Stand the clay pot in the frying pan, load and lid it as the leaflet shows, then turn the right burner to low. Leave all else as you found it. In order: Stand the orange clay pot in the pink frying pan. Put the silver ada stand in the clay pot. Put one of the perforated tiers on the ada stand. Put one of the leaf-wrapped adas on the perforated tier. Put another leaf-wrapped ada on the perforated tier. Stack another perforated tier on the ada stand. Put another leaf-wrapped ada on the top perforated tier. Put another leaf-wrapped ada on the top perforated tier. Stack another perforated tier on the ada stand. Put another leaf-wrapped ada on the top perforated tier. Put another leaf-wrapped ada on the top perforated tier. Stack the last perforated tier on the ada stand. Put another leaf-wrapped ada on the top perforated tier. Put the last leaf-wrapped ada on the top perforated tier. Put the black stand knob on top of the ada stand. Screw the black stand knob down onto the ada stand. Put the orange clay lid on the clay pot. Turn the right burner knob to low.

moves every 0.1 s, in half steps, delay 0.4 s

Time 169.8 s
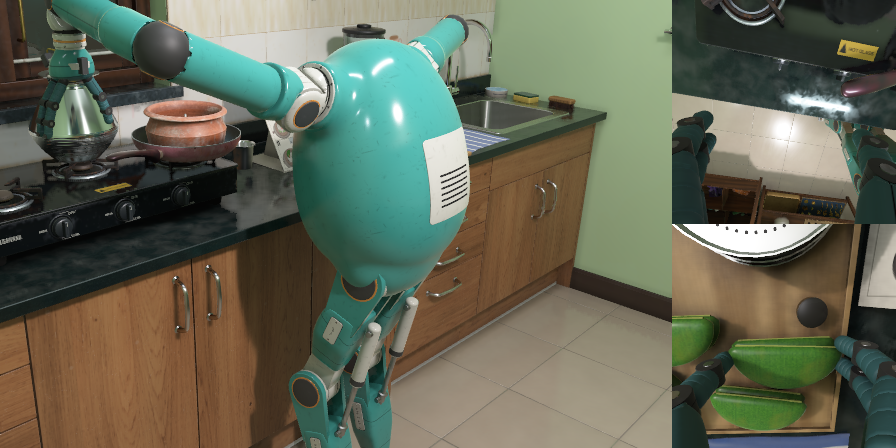C521 R557654856500600500426500567096t500443646i512555647m488557647e581560794 L375590615500600500558500582126t500575645i512426647m488426647e430545567

R432442436500508500500
R419456423498508500500
R414464416498508500500
R412464415498510500500
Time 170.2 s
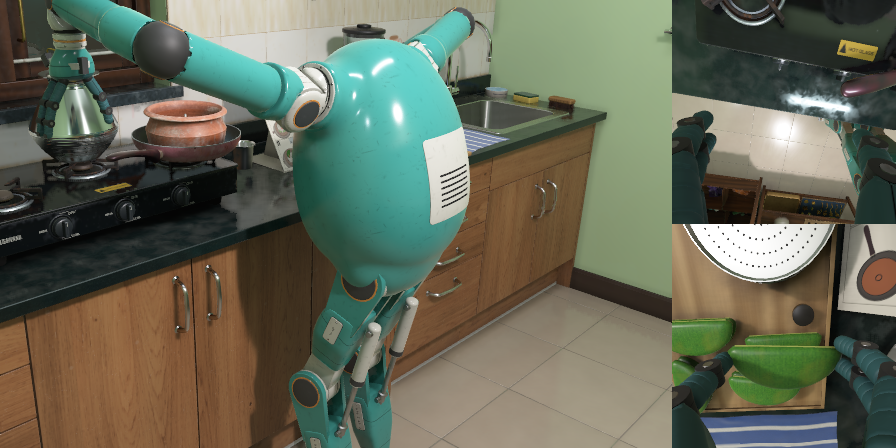C521 R554641852500600500427500568096t500443646i512555647m488556647e584555791 L375590615500600500558500582126t500575645i512426647m488426647e430545567

R412464415500510500500
R410464415500510500500
R412464415498510500500
R412464415498510500500
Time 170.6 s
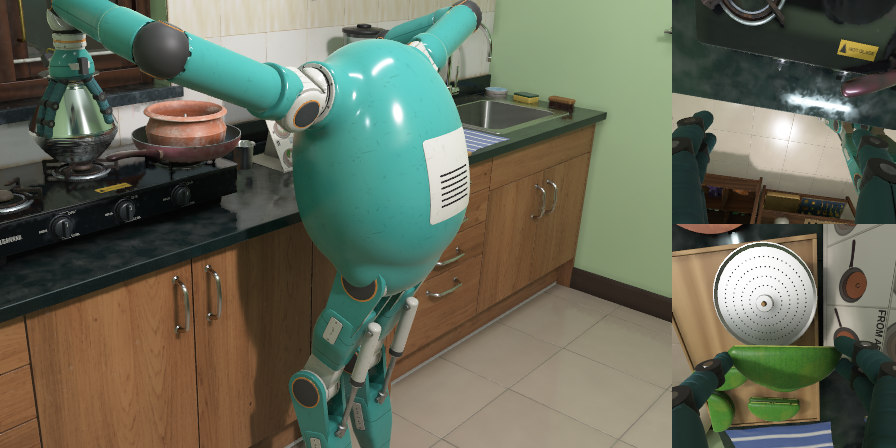C521 R536631835500600500431500572096t500443646i512555647m488556647e588549788 L375590615500600500558500582126t500575645i512426647m488426647e430545567

R412466415498510500500
R412466415500510500500e449510528
R412464415500510500500
R412462415500510500500
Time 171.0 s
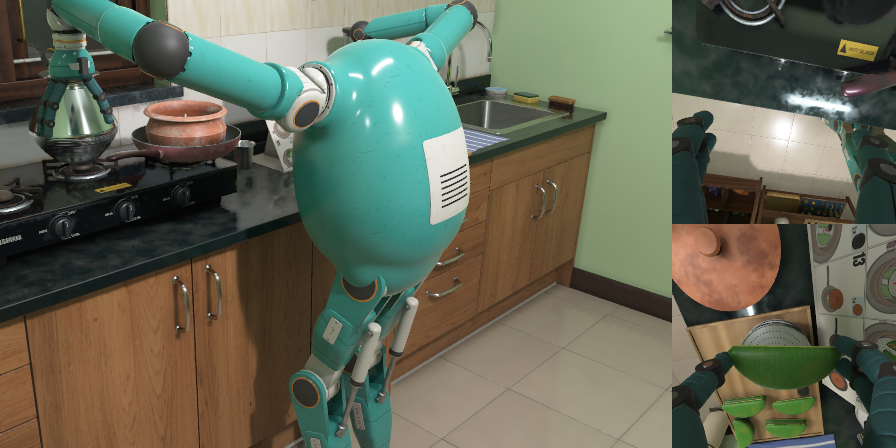C521 R517623817501600500437500577096t500443646i512555647m488556647e586550789 L375590615500600500558500582126t500575645i512426647m488426647e430545567

R412466415498510500500
R412466415498508502500
R412464415500508502500e396502516
R412464415500510500500e388492506
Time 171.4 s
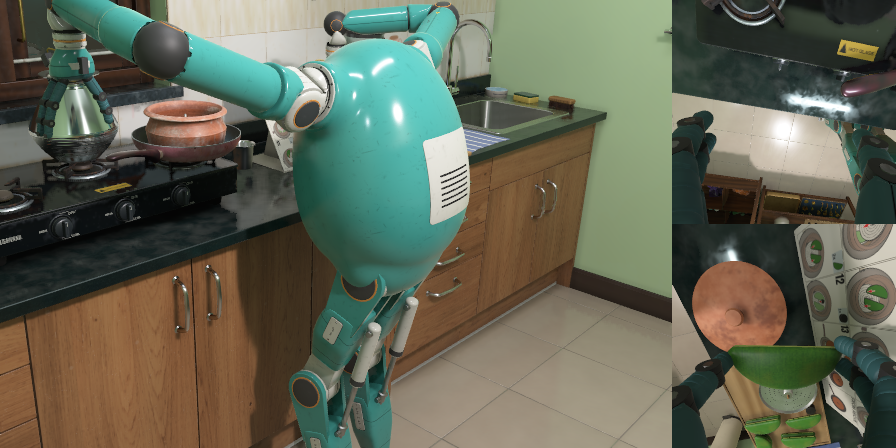C521 R498615798501600501443500582096t500443646i512555647m488556647e574552795 L375590615500600500558500582126t500575645i512426647m488426647e430545567

R412464415500510500500
R410464415500510500500
R413466413498510500500
R412464415500510502500
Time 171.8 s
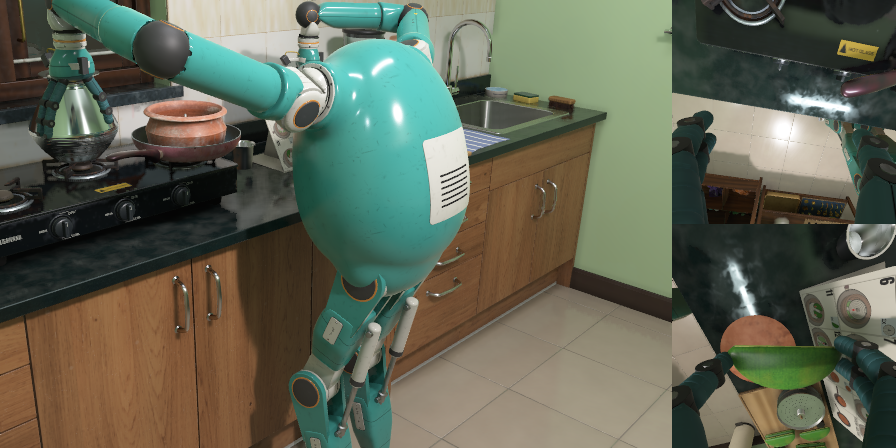C521 R479608780500600500448500585096t500443646i512555647m488556647e553554801 L375590615500600499558500582126t500575645i512426647m488426647e430545567

R410466415500508502500e389476453
R411472413500508500500
R411480413500510498500
R409488412503510497500
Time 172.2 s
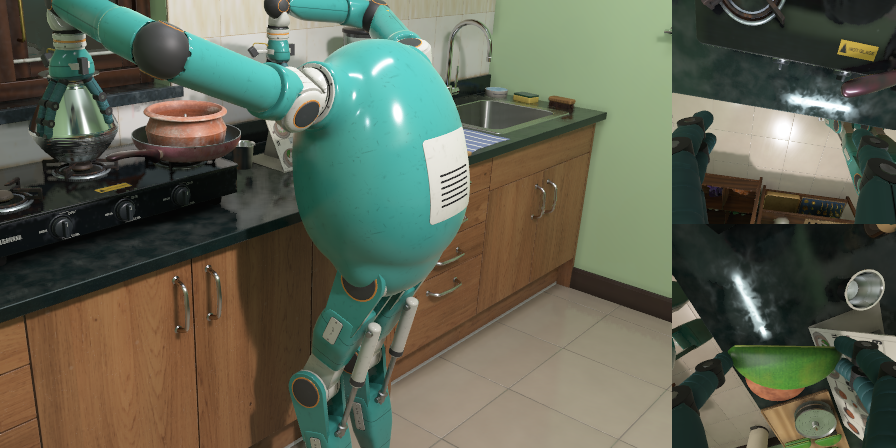C521 R460600761501600500455501589096t500443646i512555647m488556647e527552798 L375590615500600499558500582126t500575645i512426647m488426647e430545567

R409494412503510495500
R409498410504510493500
R413502413503508495500
R417502420503508495500
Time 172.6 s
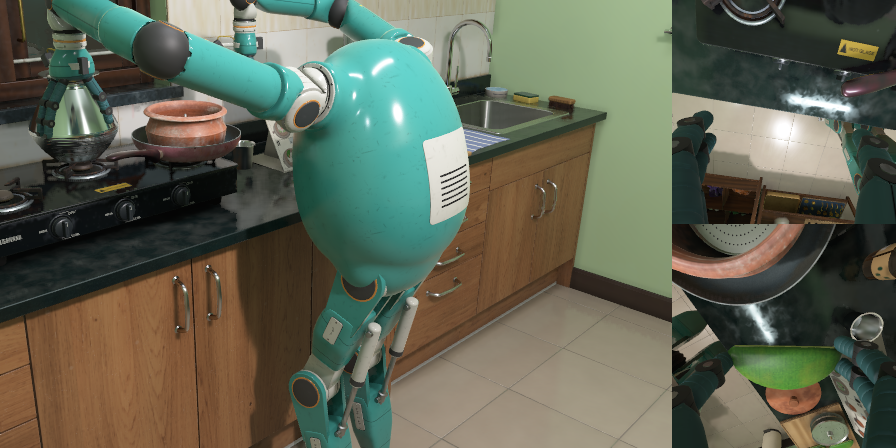C521 R440594743502600500461501592096t500443646i512555647m488556647e503548786 L375590615500600499558500582126t500575645i512426647m488426647e430545567

R434502438503506497500
R452500457500504498500
R474500478500502500500
hold
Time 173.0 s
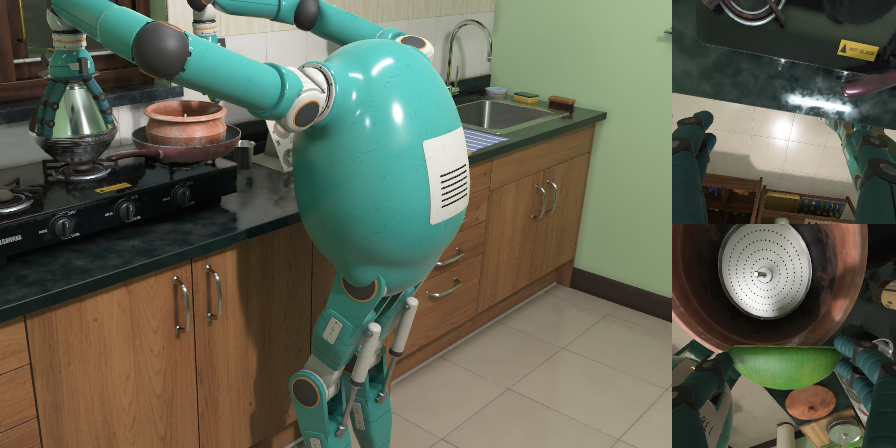C521 R421594724508600502468500595096t500443646i512555647m488556647e481547763 L375590615500600499558500582126t500575645i512426647m488426647e430545567

hold
hold
R500528498e501506506
R501556496
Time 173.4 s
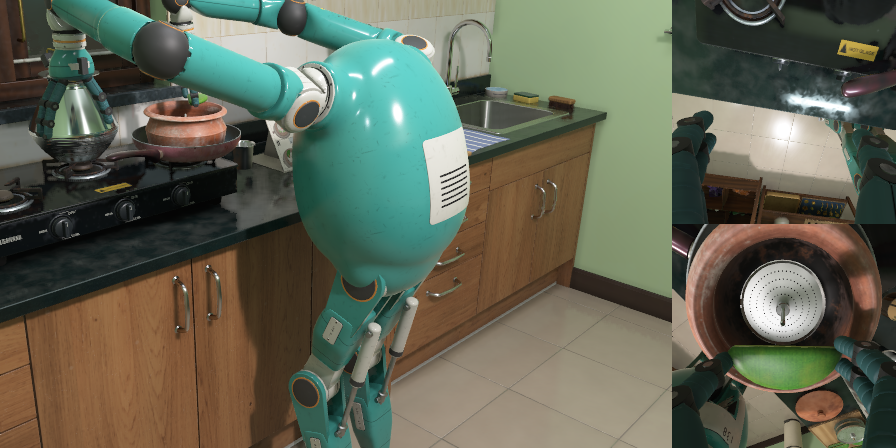C521 R412594715511599503471500596096t500443646i512555647m488556647e472548745 L375590615500600500558500582126t500575645i512426647m488426647e430545567

R503570497
R503570497
R502560498
R504548499
